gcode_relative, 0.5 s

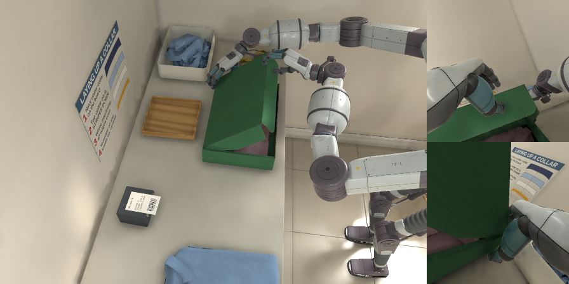R 917 -390 68, 26 23 -94, 69 63 34, 80, tips 21 7 153, 30 108 154, 6 108 154. L 698 -298 287, 70 -33 -63, -67 1 -74, 48, tips 22 -24 153, 30 -92 154, 6 -93 154. Base. Camera 787 871 1290, 8 -60 -80, -99 -13 0

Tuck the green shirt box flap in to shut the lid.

T1 G91 G1 X0.0 Y0.0 Z0.0 A0.0 B0.0 C0.0 S80.1
T1 M100 (index) 0.9 0.7 -1.1
T2 G91 G1 X1.7 Y-0.8 Z-26.9 A0.1 B12.1 C-0.3 S48.2
T2 M100 (thumb) -0.9 0.1 0.9
